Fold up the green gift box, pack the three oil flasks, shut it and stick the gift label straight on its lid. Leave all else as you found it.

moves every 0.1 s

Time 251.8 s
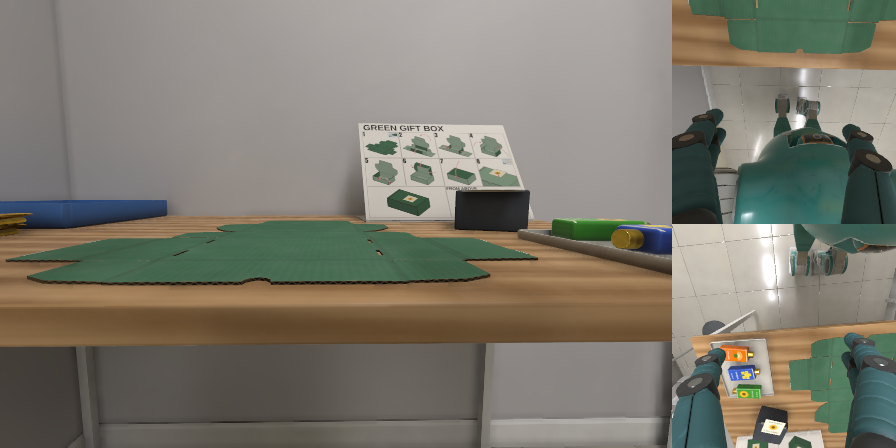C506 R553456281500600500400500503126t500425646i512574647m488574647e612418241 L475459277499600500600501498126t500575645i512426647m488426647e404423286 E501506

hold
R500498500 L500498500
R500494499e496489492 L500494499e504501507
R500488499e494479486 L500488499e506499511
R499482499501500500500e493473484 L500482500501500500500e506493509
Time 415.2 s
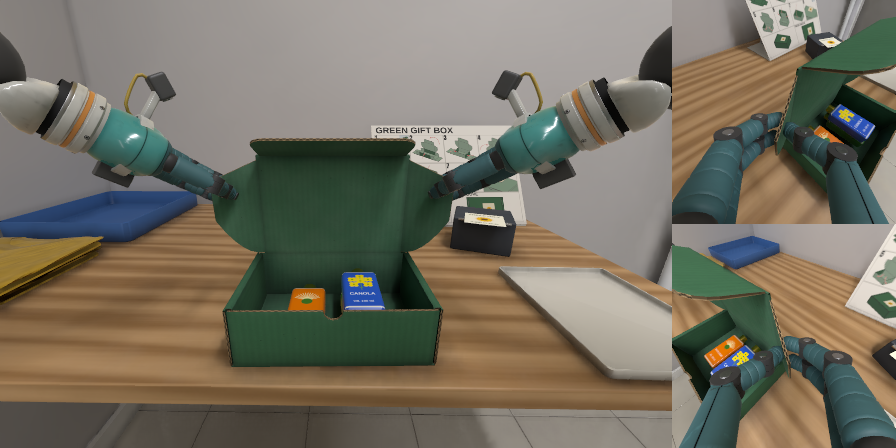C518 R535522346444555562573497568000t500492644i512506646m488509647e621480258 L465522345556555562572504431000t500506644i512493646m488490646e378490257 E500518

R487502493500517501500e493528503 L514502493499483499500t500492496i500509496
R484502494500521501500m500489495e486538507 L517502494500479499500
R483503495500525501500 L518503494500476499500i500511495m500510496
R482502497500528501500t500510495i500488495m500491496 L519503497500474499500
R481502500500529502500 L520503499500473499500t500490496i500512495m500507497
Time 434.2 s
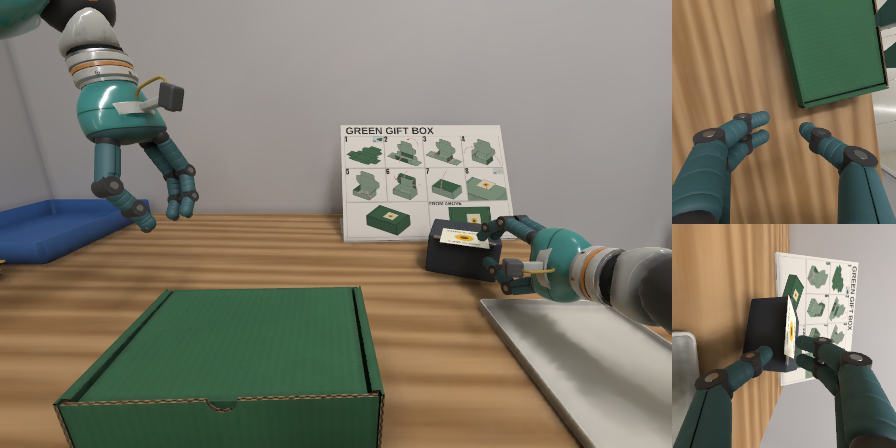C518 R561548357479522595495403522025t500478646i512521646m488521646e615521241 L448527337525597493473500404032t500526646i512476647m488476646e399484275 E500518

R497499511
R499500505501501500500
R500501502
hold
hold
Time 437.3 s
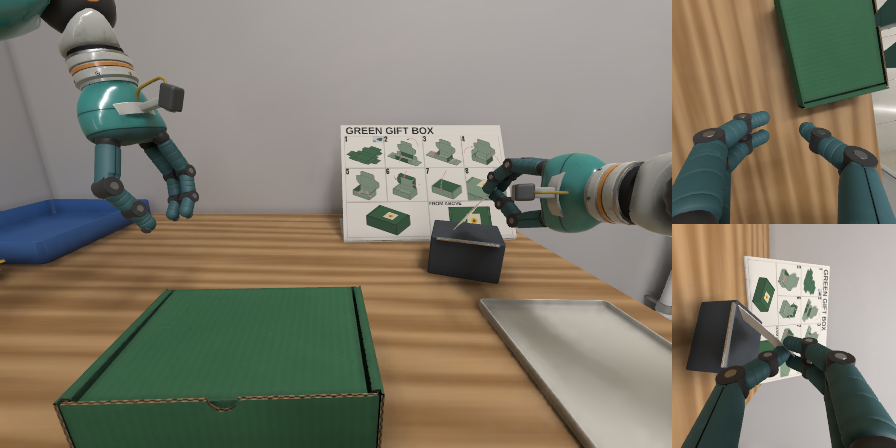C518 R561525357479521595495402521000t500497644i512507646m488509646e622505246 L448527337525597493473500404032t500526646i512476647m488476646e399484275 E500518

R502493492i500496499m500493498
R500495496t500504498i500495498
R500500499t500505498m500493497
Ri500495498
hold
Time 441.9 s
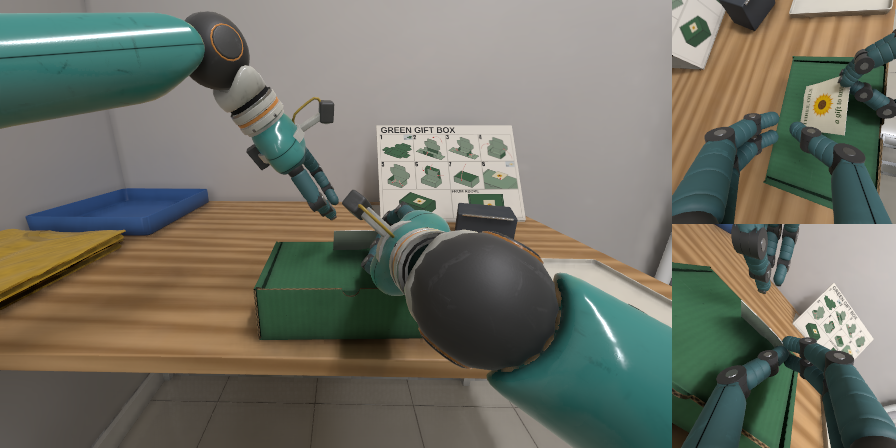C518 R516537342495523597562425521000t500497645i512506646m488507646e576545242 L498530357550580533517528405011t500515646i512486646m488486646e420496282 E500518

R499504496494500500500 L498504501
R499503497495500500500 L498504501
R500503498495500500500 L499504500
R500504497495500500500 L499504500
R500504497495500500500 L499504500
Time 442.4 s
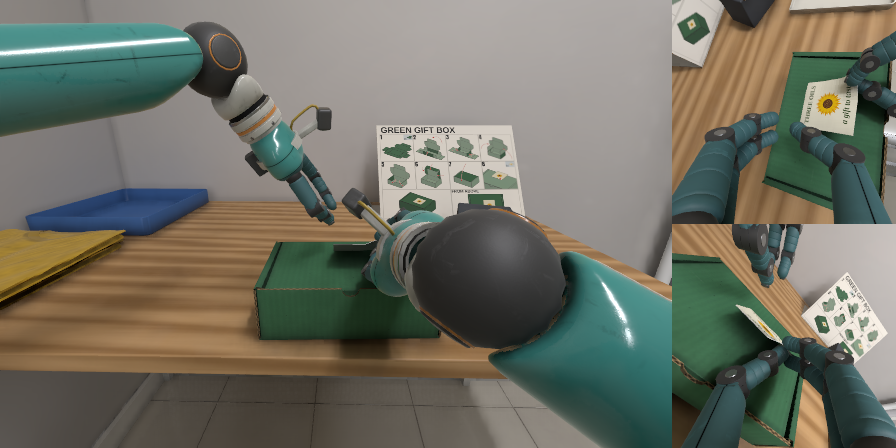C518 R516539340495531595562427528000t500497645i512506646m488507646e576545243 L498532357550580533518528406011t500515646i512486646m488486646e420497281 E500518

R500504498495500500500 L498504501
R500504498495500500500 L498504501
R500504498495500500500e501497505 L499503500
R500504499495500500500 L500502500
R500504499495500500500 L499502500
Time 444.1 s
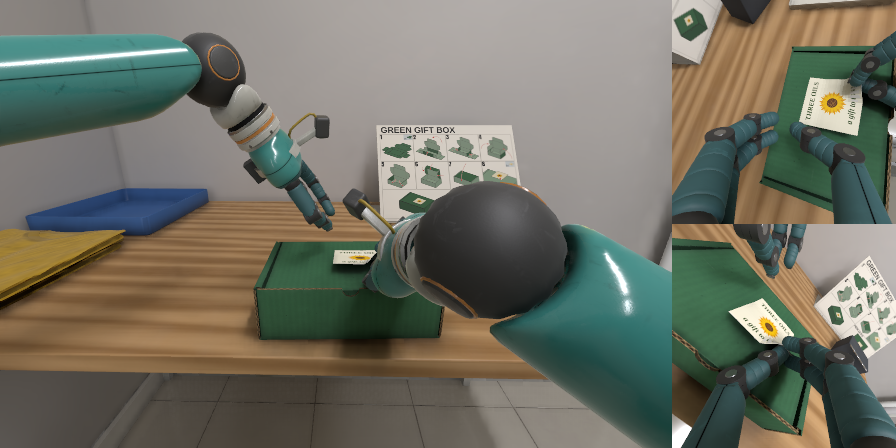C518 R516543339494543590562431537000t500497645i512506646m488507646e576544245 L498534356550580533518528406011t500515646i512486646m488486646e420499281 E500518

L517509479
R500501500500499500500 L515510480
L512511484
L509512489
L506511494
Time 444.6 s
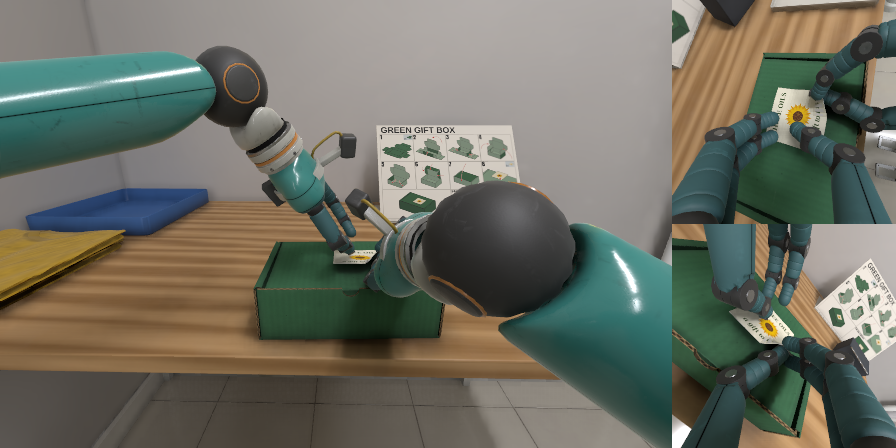C518 R516543339493543590561431538000t500497645i512506646m488507646e577543245 L505540347550580533518528406011t500515646i512486646m488486646e419504279 E500518

L503510497
Ri500494497m500492496 L501509498
L500508499
L500506500
L499506501t500502501
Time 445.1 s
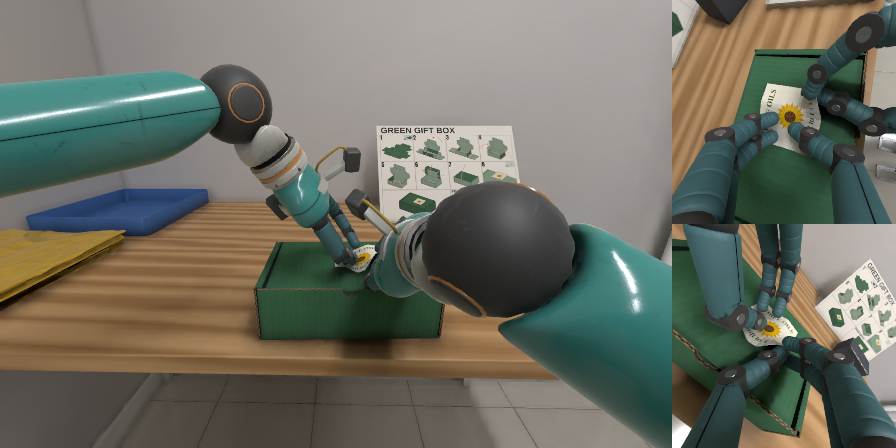C518 R516543339493543590561431538000t500497645i512506646m488507646e577543245 L506543346550580533518528406009t500513644i512486646m488486646e420506278 E500518

hold
Lt500504501
Lt500504502
Lt500505502
Lt500505503
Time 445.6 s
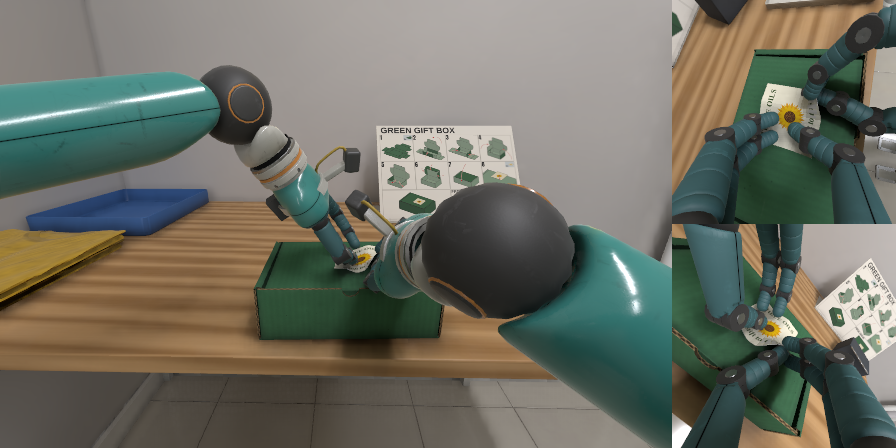C518 R516543339493543590561431538000t500497645i512506646m488507646e577543245 L506543346551580533518528406009t500513644i512486646m488486646e420506278 E500518

Lt500506503
R500499501
Lt500507503
hold
Lt500507503
Lt500507503
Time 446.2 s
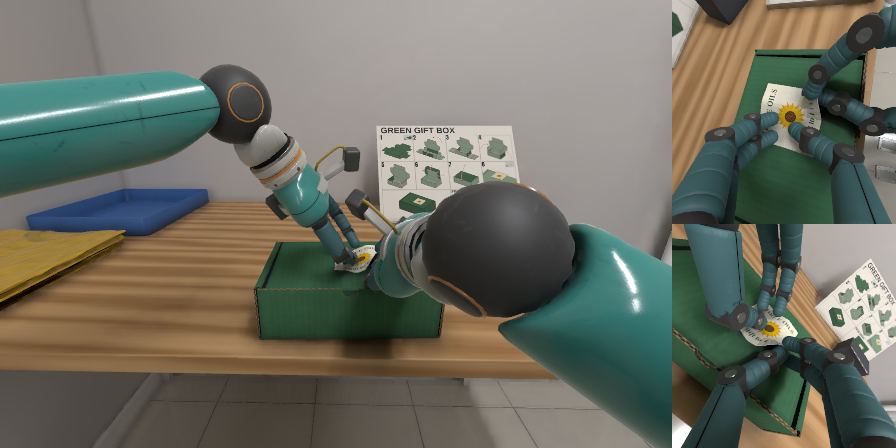C518 R516543339493543590561431538000t500497645i512506646m488506646e577543245 L506543346551580533518528406010t500513645i512486646m488486646e420506278 E500518

Lt500508503
R500499501t500502499i500497498m500496498
R500497501t500501500i500499500m500501500 Lt500508503
R500496501t500498500i500502500m500502500
R500495501t500497500i500503500m500503500 Lt500509503
R501496501t500496500i500504500m500504500
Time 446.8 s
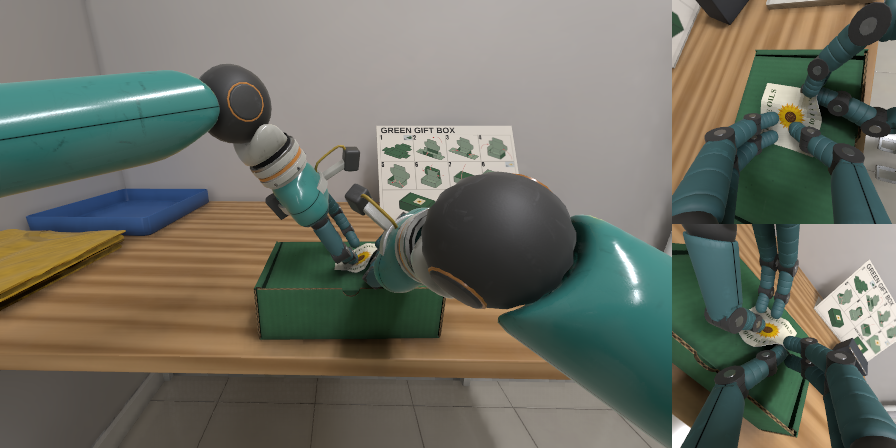C518 R516541339493543590562431538000t500494645i512508646m488508646e577543246 L506543346551580533518528406010t500514645i512486646m488486646e420506278 E500518

R502497500t500490500i500507500m500508500
R503498498t500490500m500505501 Lt500509503
R503499496t500490500
R505499495m500501501
R507499493m500501500 Lt500509503
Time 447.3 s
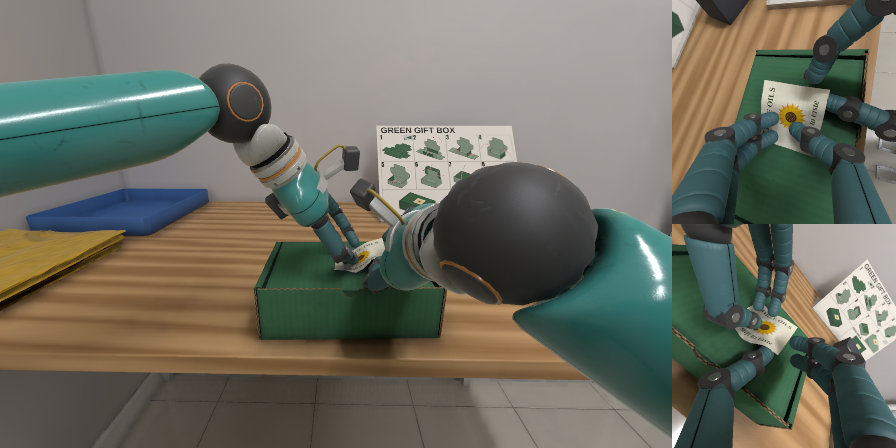C518 R517540338493543590562431538018t500480646i512514646m488514647e578543245 L506543346551580533518528406011t500515645i512486646m488486646e420506278 E500518

R508499491 L500507500t500509503
R509499490t500503499
R511498490t500506498
R512496490t500509498 Lt500507502
R511496491t500511497 Lt500505501
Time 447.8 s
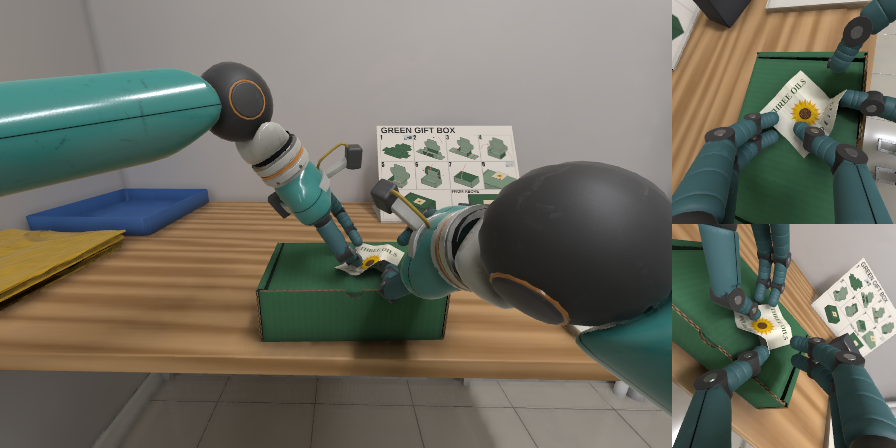C518 R521539333492543590562431538023t500475647i512515646m488515647e582544241 L507542345552579533518527405016t500520647i512486646m488486646e420506278 E500518

R508497495t500513496e509497499 L496509502500499502500t500503501
R505498497t500514496e507497501 Lt500501500
Rt500514496e503499500 Lt500500501
Rt500515495 Lt500499500
Rt500515495 Lt500498500
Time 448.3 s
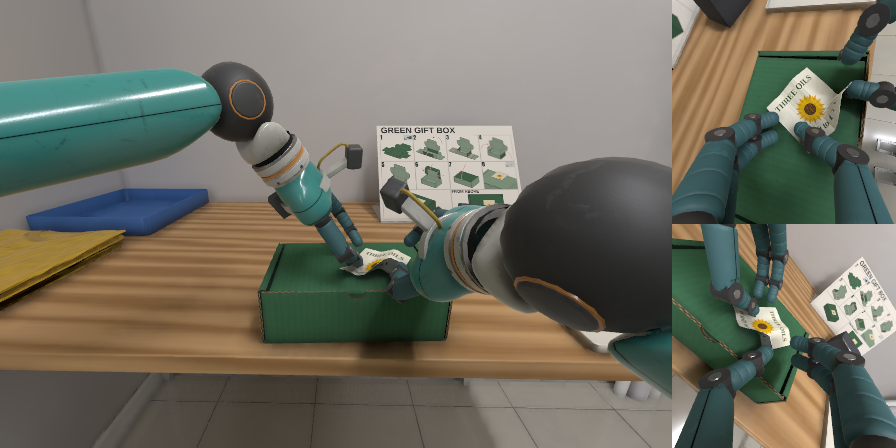C518 R522539331492543590562431538018t500480647i512515646m488515647e584544241 L507542345552579532518527405016t500520646i512486646m488486646e420506278 E500518

Lt500498500
Rt500514494 Lt500497500
Lt500496500
R503498500t500513494 Lt500496500
Rt500497501 Lt500497500
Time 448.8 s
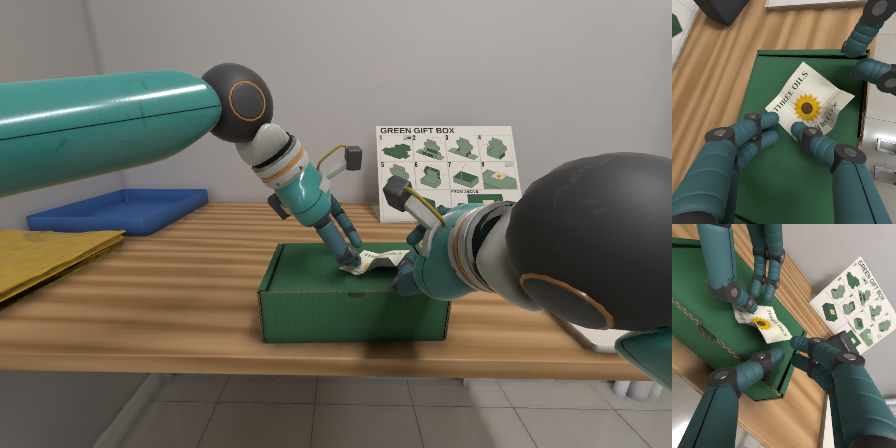C518 R523538331493543590562431538005t500492642i512515646m488515647e584544241 L507543345551580532518527405013t500516646i512486646m488486646e420506278 E500518

Rt500491504
Rt500491504 Lt500498500
hold
hold
hold
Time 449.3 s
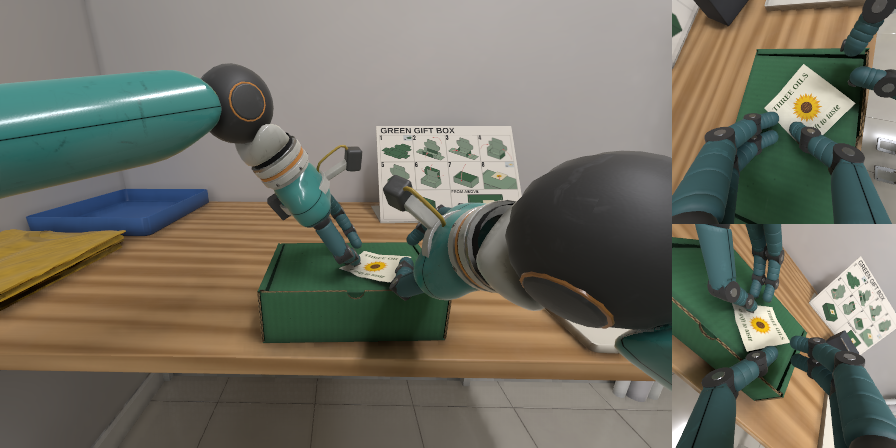C518 R523538331493543590562431538013t500485645i512515646m488515647e584544241 L507543345551580533518527405011t500515646i512486646m488486646e420506278 E500518

hold
hold
hold
hold
hold
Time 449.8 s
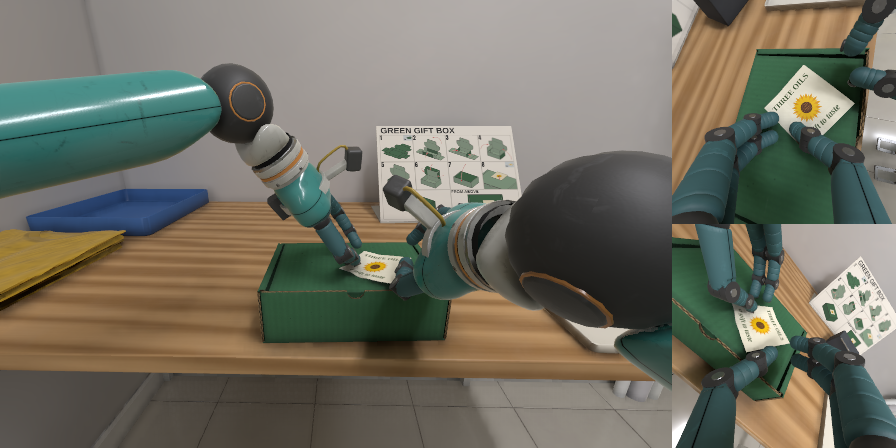C518 R523538331493543590562431538013t500484645i512515646m488515647e584544241 L507543345551580533518527405011t500515646i512486646m488486646e420506278 E500518

Lt500499500
Lt500501500
hold
hold
R504501504492491500500 L497506503501499501500
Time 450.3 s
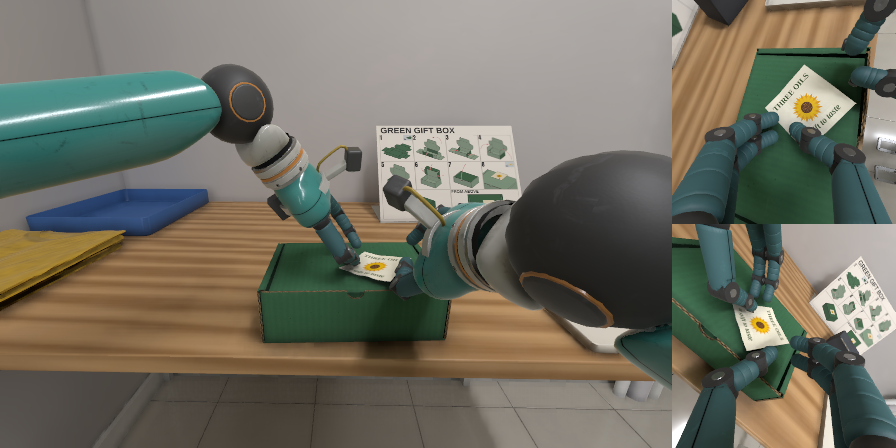C518 R523538331493543590562431538013t500484645i512515646m488515647e584544241 L507543345551580533518527405011t500514645i512486646m488486646e420506278 E500518

R507500506484482500500 L497506502502498501500t500501501
R509499508480477500500i500500501e525476518 L497506502503498502500
R509501508478475500500e520475520 L497506502503498501500
R509503508477474501500e519470524 L497507502503497501500
R509504509478475501500 L497507502503497501500
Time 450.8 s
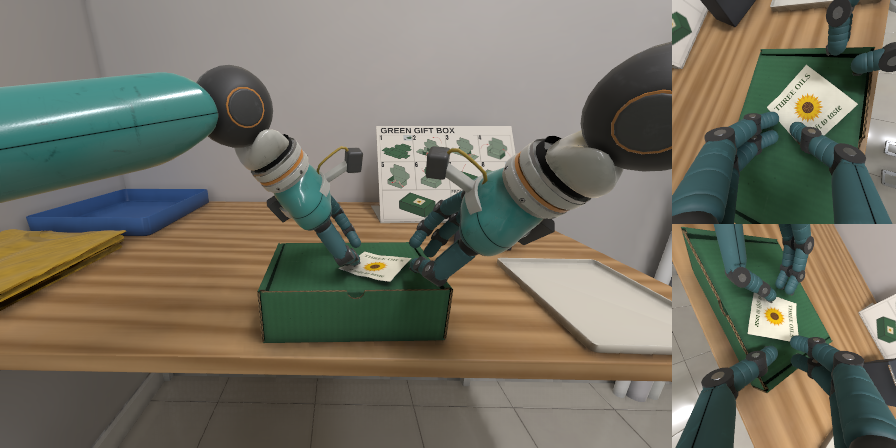C518 R527540334462571559537453580014t500484645i512515647m488515647e596531251 L507543345550578538521532408011t500515645i512486646m488486646e418507277 E500518

R507504508480478501500 L497507502503497502500t500501501
R505506506483481501500 L497507502503497501500
R503507504490489501500 L497507502503497501500
R501508502 L497507502503498501500
R500508501500499500500 L497507503503498502500
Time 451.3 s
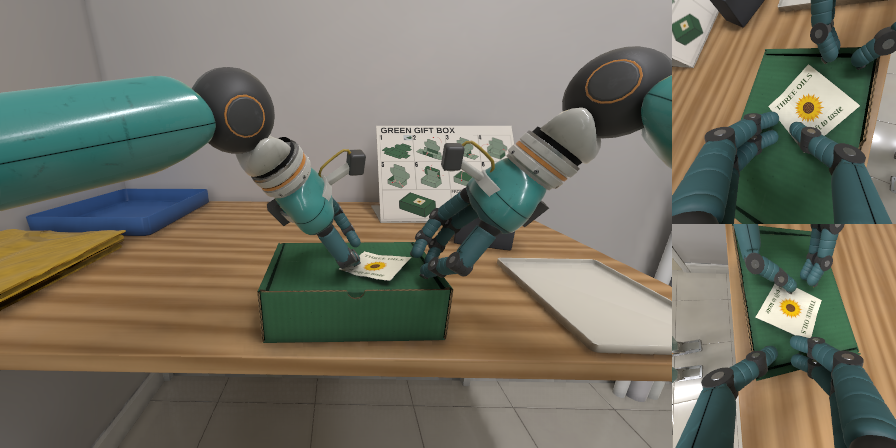C518 R530543336449581529514475596014t500484645i512515647m488515647e597522260 L506542345548576544525536410011t500515645i512486646m488486646e417509276 E500518

R500507501 L497507503502498502500
hold
hold
R500502501t500499500
L498507503500499501500t500503501
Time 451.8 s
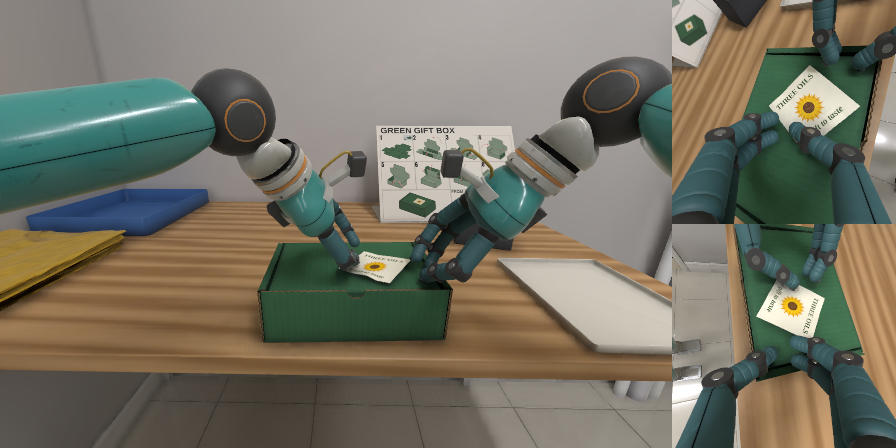C518 R530544336448581529514474596013t500485645i512515647m488515647e597522259 L506542345547575546526538411010t500514645i512486646m488486646e417509276 E500518

L497507503500498501500
R500503501 L496507502500496501500t500503502
R500504501 L495507502500494501500t500503502
Rt500498501 L494507502500493501500
L493507502500493501500e499501499
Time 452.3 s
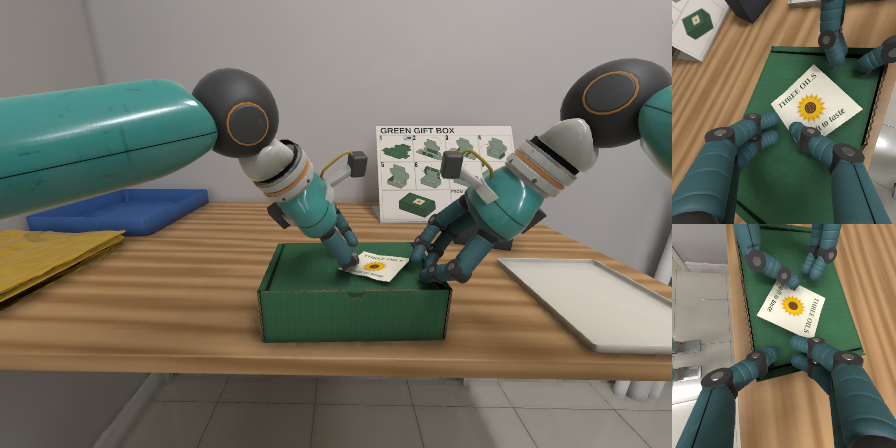C518 R529544336448580529514474596013t500485645i512515647m488515647e597522259 L506542345544575550532538413010t500514645i512486646m488486646e417510276 E500518

L493507501500493502500t500504501
L493506501499492502500t500505502
Rt500498502 L494506500499492501500
Rt500497502 L494506501500493501500t500506502
L494506500499494502500t500507502
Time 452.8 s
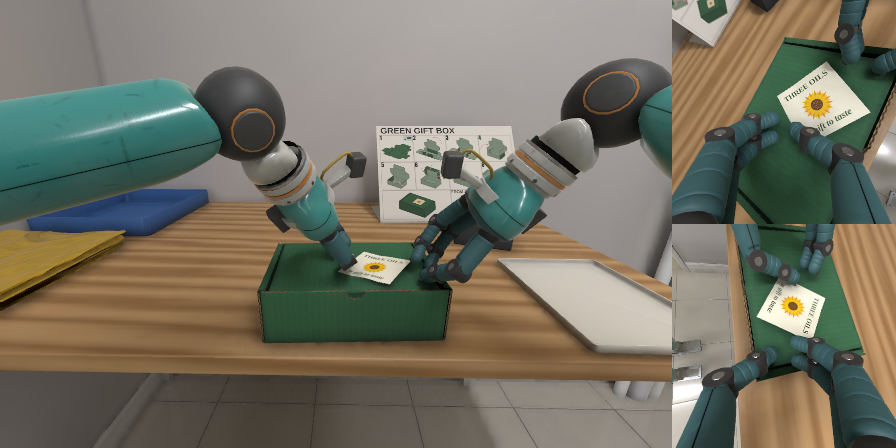C518 R529544336448580529514474596013t500485645i512515647m488515647e597522259 L504542345538574555543539418010t500513645i512486646m488486646e418511275 E500518

L494506500499495502500
L496506501499495501500t500507502
Rt500496502 L497506500t500507502
hold
hold
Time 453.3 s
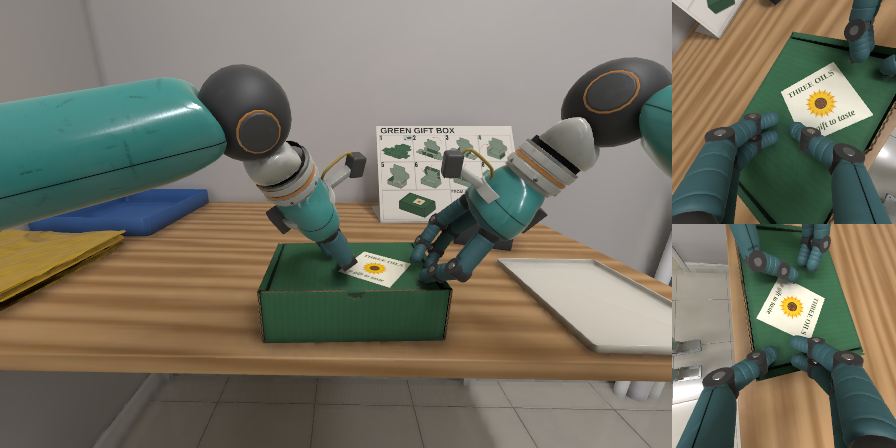C518 R530544336448580529514474596013t500485646i512515647m488515647e597522259 L503543345534575557548538421010t500514645i512486646m488486646e418512275 E500518

R500504501t500496501 L499503502t500508502
R500502501 L500499502499502501500
R499496500501501498500 L502497502500508501500
R497489499502502497500t500496501 L504495502500514500500t500506502
R492486497506504493500t500499500 L506496502500517500500t500505502
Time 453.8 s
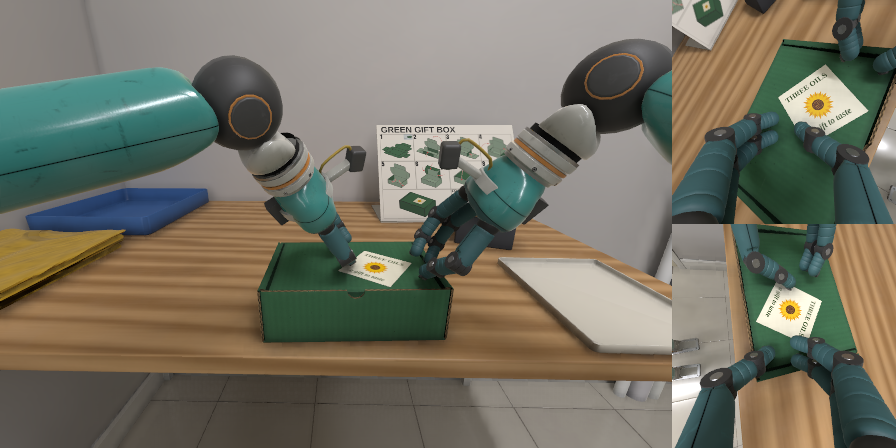C518 R529541335452582532515472595017t500481646i512515647m488515647e597521259 L504541345541575551536538415017t500521647i512486646m488486646e417509276 E500518

R488490494509506489500t500502499 L506498502500518500500t500499500
R485495492511507487500 L506501501500518500500t500495499
R484498492512508486500 L505503502500518500500
R483499493512508485500t500501500 L503504502500516500500t500496499
R483499493512508485500 L502505502500514500500e501495502
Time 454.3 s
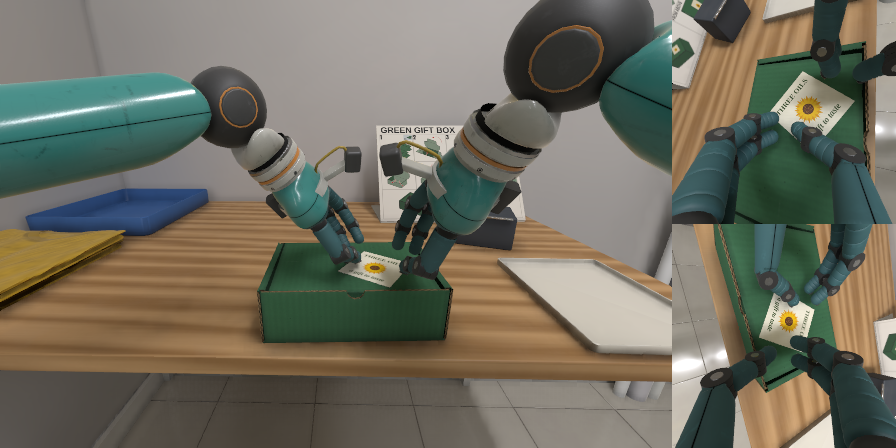C518 R521538332480581555516448584015t500483646i512515647m488515647e592521263 L507542346555576536507539408012t500516646i512486646m488486646e417506277 E500518

R484500492512508486500 L501506501500508500500
R484501492511508486500 L499506500
R486502493510508487500 L498506499
R487502495510507488500 L497506500
R490505497507505491500
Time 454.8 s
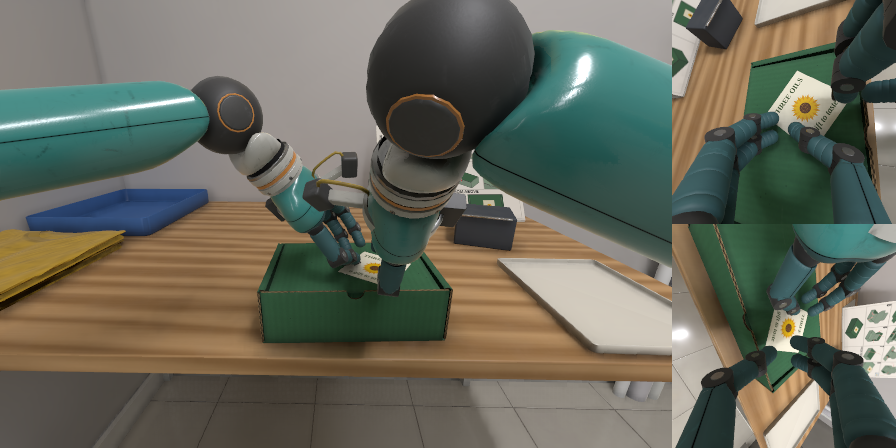C518 R514538329507570571512428569014t500484646i512515647m488515647e580521268 L507543346557575533502539408009t500513645i512486646m488486646e417506277 E500518

R494507498504503494500 L497506501
R497505499503502497500 Lt500503501
R498503500 Lt500504501
R499502500500500499500
Lt500505501
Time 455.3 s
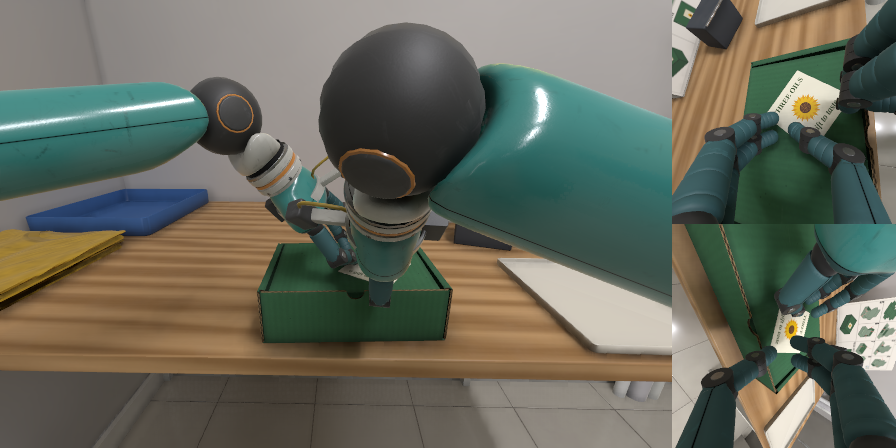C518 R513540328512567574510425566014t500484646i512515647m488515647e576522269 L507543346557575533503539408009t500513644i512486646m488486646e417506277 E500518

Lt500505502
Lt500505502
Lt500506502
Lt500506502
R500501500 Lt500506503
Lt500506503
L498505500499500501500
R500501501 L498506500t500507503
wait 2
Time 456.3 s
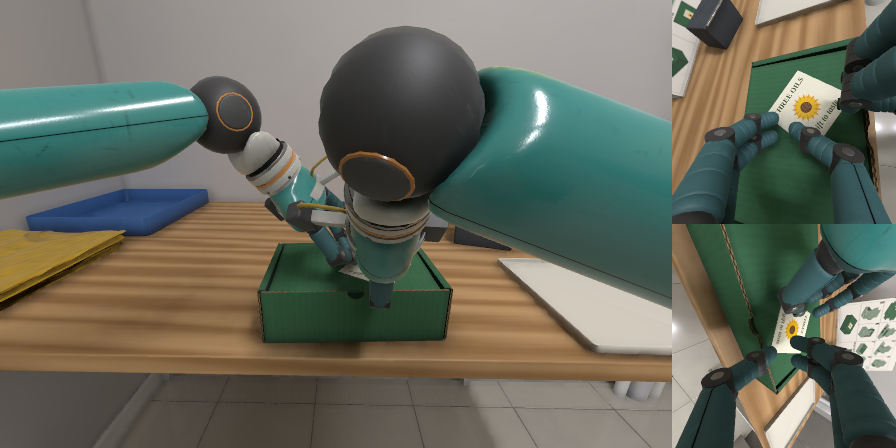C518 R513540328511567574510426566014t500484646i512515647m488515647e576522269 L507543346557575533502539408010t500514645i512486646m488486646e417506277 E500518

L500503501t500508502
L501500502
R500500502501503502500 L499496501
R500500503502507503500 L496493500t500506502
R500500503503509504500 L488493501t500502501
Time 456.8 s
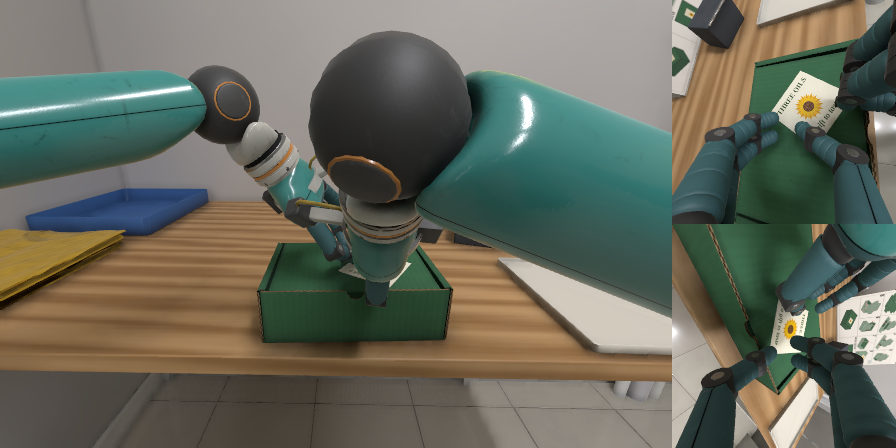C518 R513540329514566574517425564014t500484646i512515647m488515647e575522269 L506540346557576533502538408017t500521647i512486646m488486646e417504278 E500518

R499501504503510504500 L481496501t500496499
R499503503502508504500 L478501501500500500500t500494498
R500504502502505502500 L482504501
R500504501501503501500 L489507501
R500504500 L496508500
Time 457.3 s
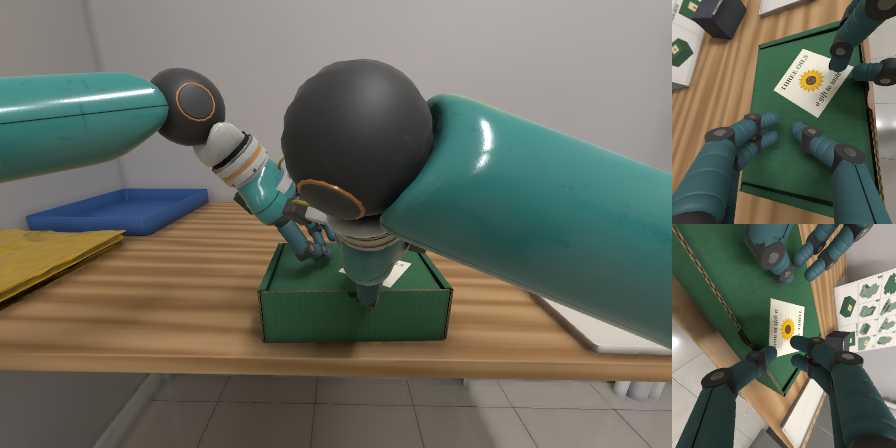C518 R513541330519564575527424558014t500484646i512515647m488515647e571524268 L497542347557576533502539408012t500516646i512486646m488486646e411505275 E500518

R500504500 L498507500
L500506500
R500502500 L500504500
hold
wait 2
R501501501
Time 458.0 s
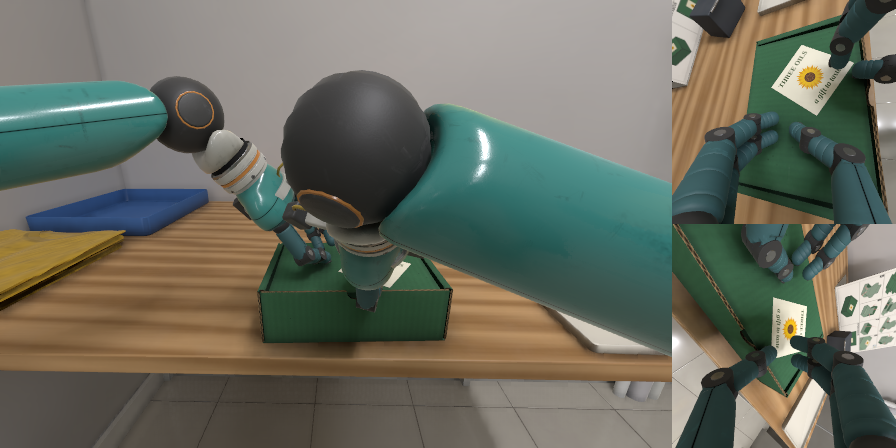C518 R513542330519564574527424559014t500484646i512515647m488515647e571525268 L497543347557575533502539408010t500514645i512486646m488486646e411506275 E500518

R501502502 Lt500502501
hold
hold
hold
R500502501
Lt500503501
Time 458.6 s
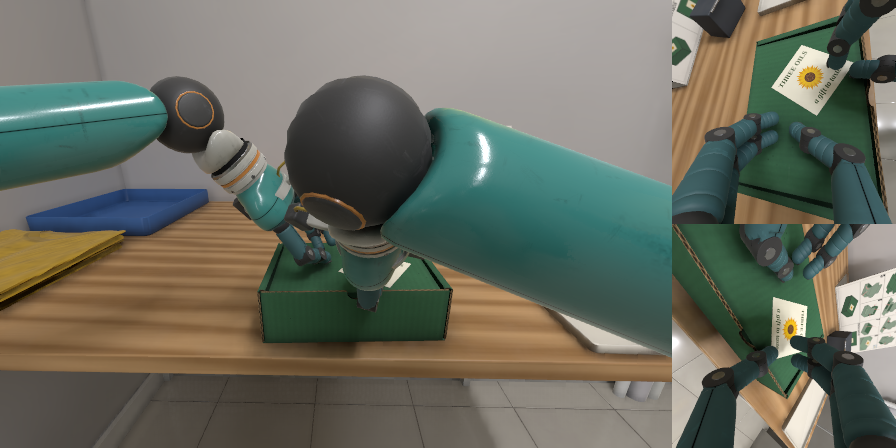C518 R513543331519564574527424559013t500485645i512515647m488515647e571525268 L497543347557575533502539408010t500514645i512486646m488486646e411506275 E500518

R500502501
hold
Rt500497501 Lt500503502
hold
R500501501499500500500t500496501
R500501502494500502500
R501501503488501503500 Lt500504501
R500501502487501503500t500495501
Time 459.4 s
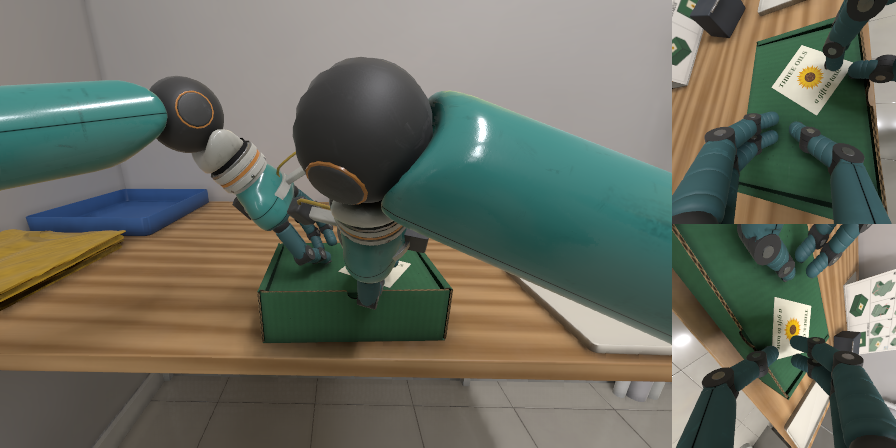C518 R513543331518571568529430565013t500485645i512515647m488515647e570524268 L497543347557575533502539408010t500514646i512486646m488486646e411506275 E500518

R500500502489501503500e496494506
R500500501493500502500
R500500501497500501500t500495502
Rt500495502 Lt500505502
hold
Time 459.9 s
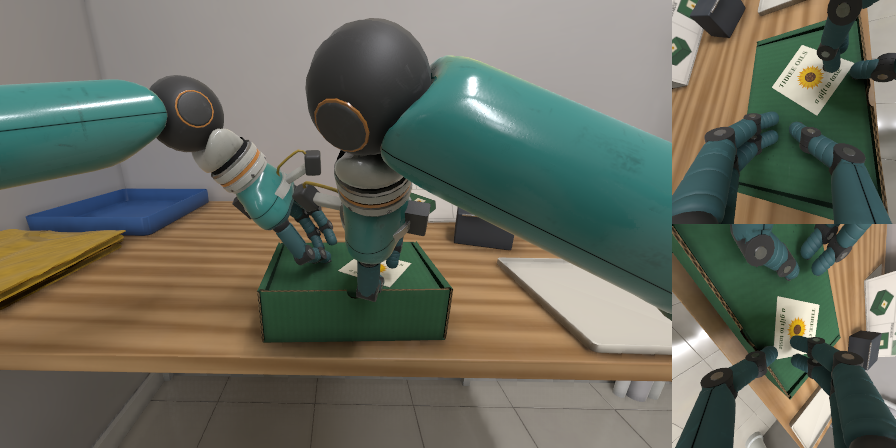C518 R513543332516579560532439572014t500484645i512515647m488515647e569522270 L497542347557575533502539408011t500515645i512486646m488486646e411506275 E500518

Rt500495502
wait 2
R501502501
R502502502
R502502503t500495502
R503502504
R503502504
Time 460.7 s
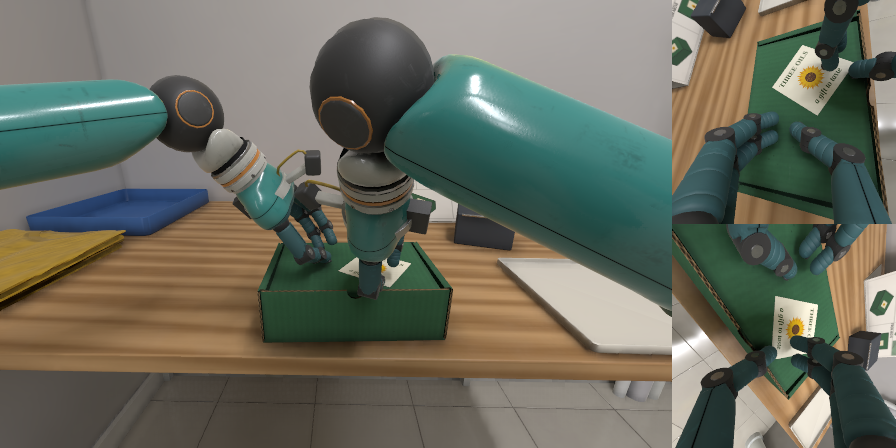C518 R514543332516579560532439572014t500484646i512515647m488515647e569522270 L497542347557575533502539408011t500515646i512486646m488486646e411506275 E500518

R503502504
R503503504
R503503504
Lt500505501
R503503504
R503503505
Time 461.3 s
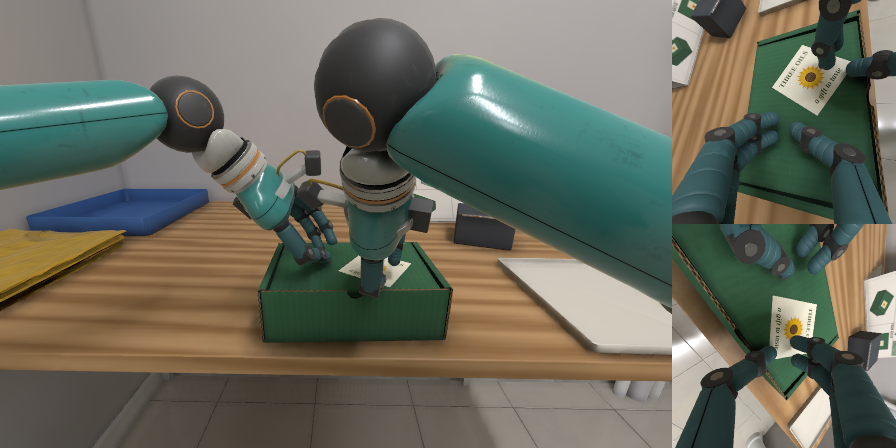C518 R514543333516579559532439573015t500483646i512515647m488515647e569522270 L497543347557575533502539408011t500515645i512486646m488486646e411506275 E500518

hold
Lt500505502
R503503503
Rt500497502
hold
Rt500498501
R503504504 L500504500
L500505500
R504503505
Rt500498501
